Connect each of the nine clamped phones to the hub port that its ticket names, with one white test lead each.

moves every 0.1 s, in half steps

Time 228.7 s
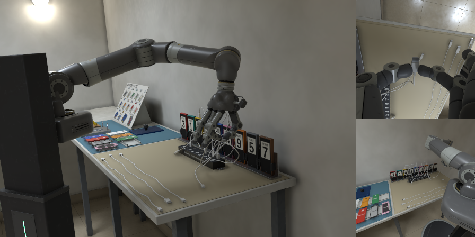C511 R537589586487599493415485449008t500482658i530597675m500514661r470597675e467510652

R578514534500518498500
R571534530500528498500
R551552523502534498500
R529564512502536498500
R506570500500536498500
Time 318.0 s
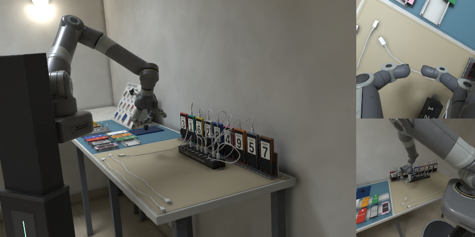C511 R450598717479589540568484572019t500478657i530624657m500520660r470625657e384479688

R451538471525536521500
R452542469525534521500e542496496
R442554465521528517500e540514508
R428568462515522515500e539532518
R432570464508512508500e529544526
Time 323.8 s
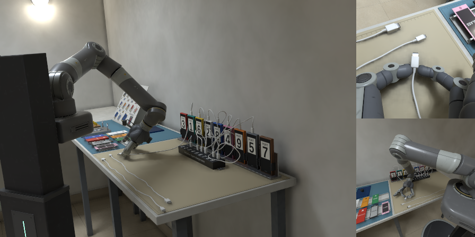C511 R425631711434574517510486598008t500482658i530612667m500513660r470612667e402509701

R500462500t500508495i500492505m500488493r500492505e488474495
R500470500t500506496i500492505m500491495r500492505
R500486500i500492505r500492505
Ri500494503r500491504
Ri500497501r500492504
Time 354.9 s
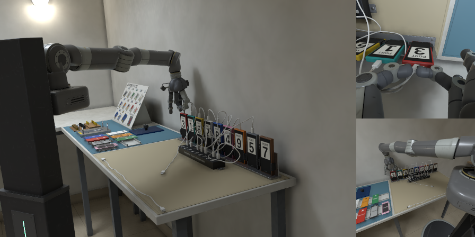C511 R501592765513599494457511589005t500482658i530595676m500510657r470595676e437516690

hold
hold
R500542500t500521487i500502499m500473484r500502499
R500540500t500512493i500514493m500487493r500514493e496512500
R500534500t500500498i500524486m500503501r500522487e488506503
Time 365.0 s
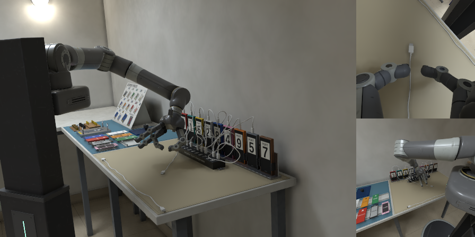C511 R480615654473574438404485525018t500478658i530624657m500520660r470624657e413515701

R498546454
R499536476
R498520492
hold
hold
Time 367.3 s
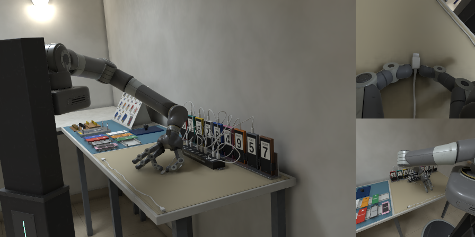C511 R477634639475574437404487523010t500482657i530624657m500515660r470624657e413528699

Rt500503501m500495500
Rt500502499i500498502m500494497r500498502
Rt500506496i500494505m500487492r500493506
Rt500510493i500493506m500481487
R498502500i500492506r500492506
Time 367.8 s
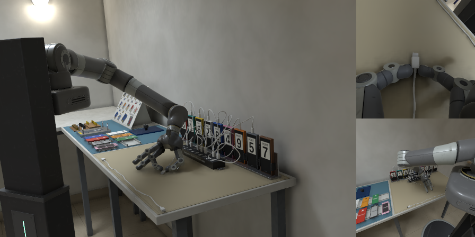C511 R477634639475574437404486523009t500482657i530620661m500515660r470620661e413528699

R498496500t500512494i500492506m500480488r500492506
R498488500i500492506r500492506
R500478500t500512493i500492505r500492506
R500468500t500511493i500492505m500483490r500492505
R500462500t500508495i500492505m500488494r500492505
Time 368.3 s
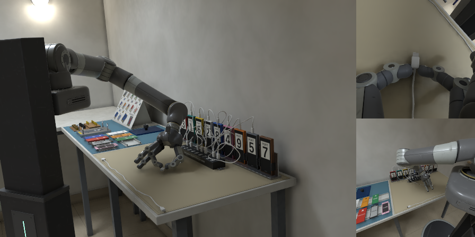C511 R476629640474574438404486523008t500482658i530608669m500514660r470610668e413525700

R500470500t500506496i500492505m500491495r500492505
R500486500i500492504r500492505
Ri500492504r500492504
Ri500494503r500495502
hold
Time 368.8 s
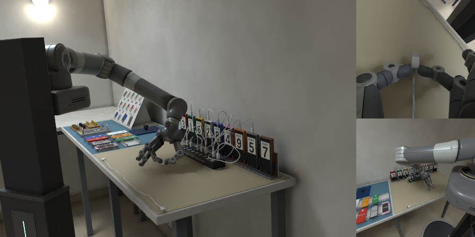C511 R476625640474574438404486523008t500482658i530597675m500514660r470598675e412523701

R500488500t500507496i500498501m500490495r500497501
R500470500
R504446502502500498500
R510422507502502496500
R518406509509510488500
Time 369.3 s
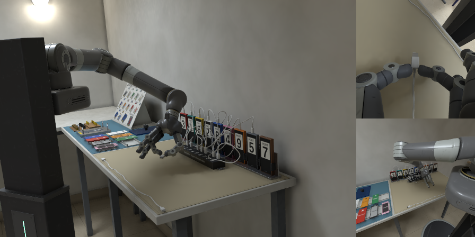C511 R477616640475575438404487523008t500482658i530595676m500514660r470595676e410515702

R525402513517518477500t500508495m500488494
R529410516522524469500t500507496m500490495
R529424516524526467500t500508495m500488494e482424497
R529438518526524467500t500509494m500486492e482436495
R533444520526524465500t500511493m500484490
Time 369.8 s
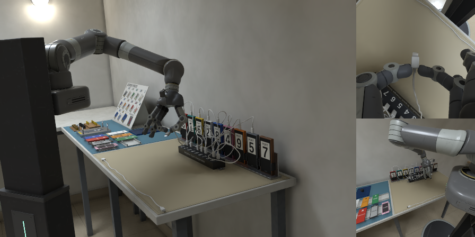C511 R485593644486589457409505541008t500482658i530595676m500514660r470595676e406493702

R537446522524522465500t500512492m500482489
R541448524524522465500t500514491m500480487
R545452528526522465500t500515491m500478486
R548454533526522463500
R552456535526520463500t500516490m500477485
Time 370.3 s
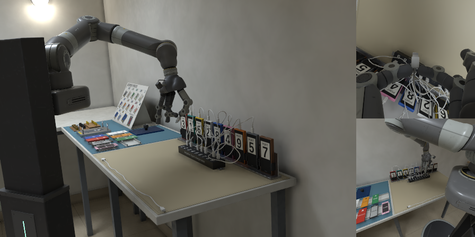C511 R498578653514597483427522565008t500482658i530595676m500514660r470595676e401479699

R554458539526520463500
R560460543526520463500e480484497
R563462549528518463500e482492499
R569462560528516463500e484496501
R572460570528514463500e486502503
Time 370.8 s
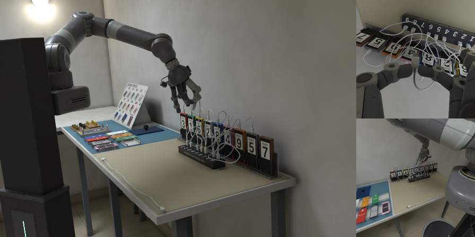C511 R516566666545589501449525583008t500483658i530595676m500514660r470595676e396474698

R560454585530512464500e476500503
R535444598530510468500e454498504
R499452596527506473500e436500505
R464478580525502479500e424508506
R453524556523498485500e439532511
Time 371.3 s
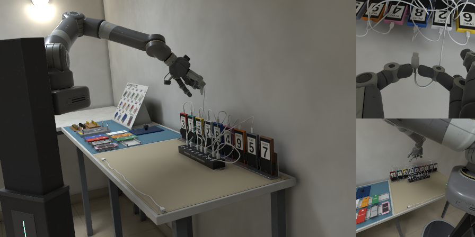C511 R522555690568571517463513592008t500483658i530595676m500514660r470595676e383474699

R463576526521496491500e473564521
R476610507518494497500e505588526
R482626499518492501500e525594525
R482634497518492505500e537594520
R484636493516492507500e543592514
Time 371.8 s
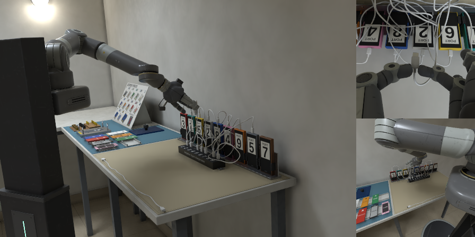C511 R514582694569565532459497591008t500483658i530595676m500514660r470595676e384496705

R486634493512492507500e548588507
R488620493506496506500e534582504
R490598495504498504500
R490572497
R494552498
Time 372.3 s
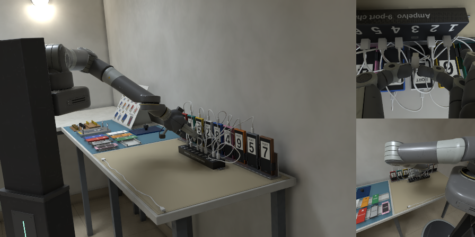C511 R512610693565565539457490590008t500483658i530595676m500514660r470595676e391516706

R498534498t500513492i500498501m500482490r500498501
R498520498t500509494i500496501m500487494r500496502
R498508500t500508495i500497501m500489495r500497501
Ri500499500r500499500
Ri500502499r500501499
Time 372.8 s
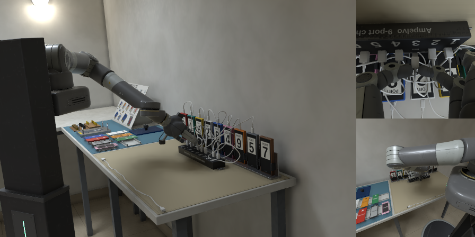C511 R511617692565565539457490590008t500483658i530592677m500514661r470592677e392520705

R500500500
R500500500500498500500
R500502502498494500500
R502504502496492498500
R502504502496490498500t500507496i500501500m500489494r500501500e500516498
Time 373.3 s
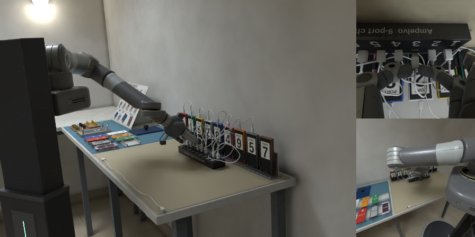C511 R511617693564566541452492588008t500483658i530593676m500514661r470593676e393521705

R500504502498490500500t500507497m500488494
R500506500500494500500
R500508500
R500508500502500500500
R500506498504500502500
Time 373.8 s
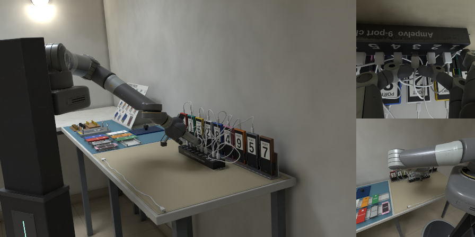C511 R511619693562565543449492586008t500483659i530594676m500514661r470594676e394523705

hold
Rm500487493
Rt500509495m500485492
Rt500510494m500484490
R500502500498500502500t500512493m500481488
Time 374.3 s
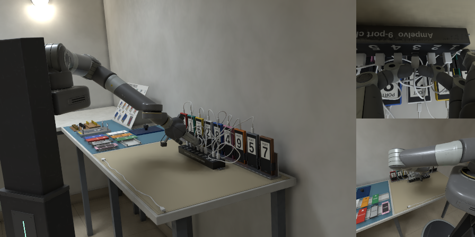C511 R511619693562566544449491586008t500483659i530594676m500514661r470594676e395523705

R502500502494502508500t500513492m500480487
R502500502489504513500m500479487
R502500504485504519500t500511493m500482489
R502500504481504523500t500508495i500499500m500487493r500499501e518452501
R502500504479504525500t500509495m500486492
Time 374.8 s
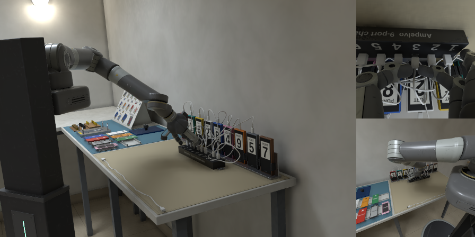C511 R511619693553578534453494588008t500483659i530594676m500514661r470594676e398514705

R502500504477504527500t500510494m500484491
R504500504477504527500t500511494i500501500m500482490r500500499
R504500504477502525500t500512493m500481489r500501499e534470492
R502502504479502525500t500513492m500480488
R502502504479504527500
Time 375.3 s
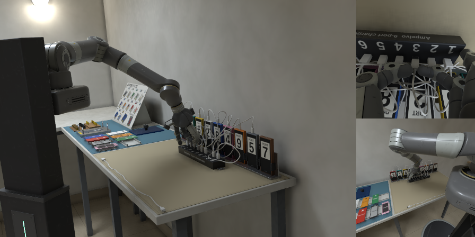C511 R511619693531594513456502590008t500483659i530595676m500514661r470594676e407503703

R504502504481502527500
R504502504483500527500
R504504504482500529500
R504504502485500527500
R502504500491500518500
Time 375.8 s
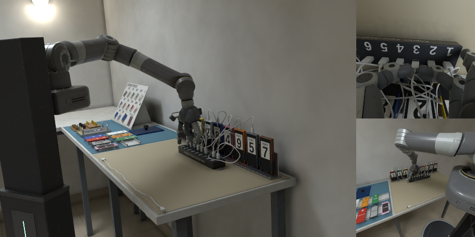C511 R511619694509600499456504590008t500482659i530595676m500513661r470594676e419503699

hold
R500504502
hold
hold
hold
R500508502t500515490m500478486
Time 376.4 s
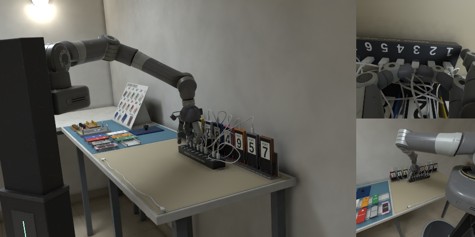C511 R511619693506600498456504590008t500482659i530595676m500513661r470594676e421503698

R500512502t500518489m500474483
R498516502504500502500t500518488m500473482
R496518504506500504500
R496522504508500504500
R496526504508500506500
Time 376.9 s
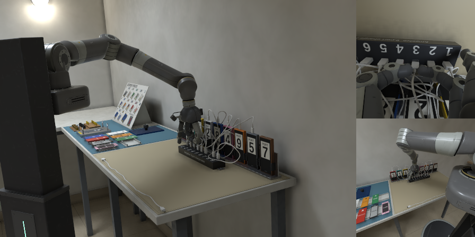C511 R511619693505600502456501590008t500482659i530595676m500514660r470594676e422502698

hold
hold
hold
R496514504506500504500t500520487m500470479
R496506504508500506500t500522486m500468477
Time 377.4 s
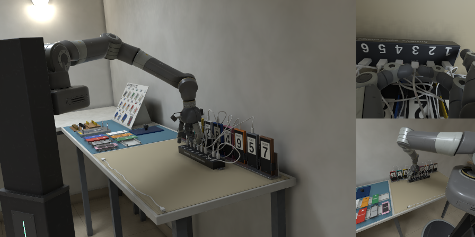C511 R511620693504600505456498590008t500483659i530595676m500514661r470594676e424501697

R494500504t500522485m500467475
R492498504
R494502504t500523484m500466474
R496510504
R496516504
